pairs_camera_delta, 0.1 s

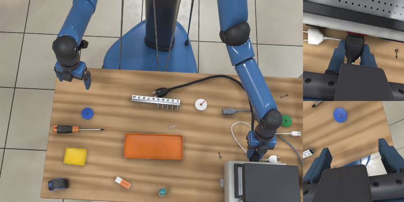R -283 -74 1353, -5 43 90, -95 -29 8, 94. L 398 206 1412, -3 64 77, -100 -5 0, 32. Base. Camera 1463, 1 -30 -95

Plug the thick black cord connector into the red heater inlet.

R: position x=+0 y=-2 z=+0 rotation rx=-0.1 ry=+0.0 rz=+0.0 | L: position x=+1 y=+19 z=-7 rotation rx=-1.9 ry=+0.0 rz=+0.0 grip=-32 | base forward=+0 left=+0 turn_left=+0.0
